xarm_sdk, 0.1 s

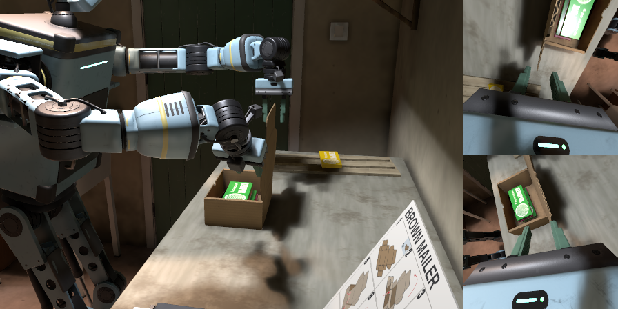R 589 -205 194, 12 70 -71, 98 -21 -5, 40. L 622 159 236, 2 -8 -100, -100 3 -2, 40. Base. Camera 712 -1236 556, -15 94 -30, 99 16 0
right.set_servo_cartesian([588.6, -204.7, 193.9, -176.3, -44.9, 75.3])
right.set_gripper_position(310)
left.set_servo_cartesian([622.1, 159.3, 235.7, -179.0, -4.6, -91.6])
left.set_gripper_position(307)
base.move(0.0, 0.0, 0.0)

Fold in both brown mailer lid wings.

right.set_servo_cartesian([611.6, -205.8, 192.1, -178.8, -46.9, 85.0])
left.set_servo_cartesian([622.0, 159.3, 235.6, -178.9, -4.6, -91.5])
base.move(0.0, 0.2, 0.0)
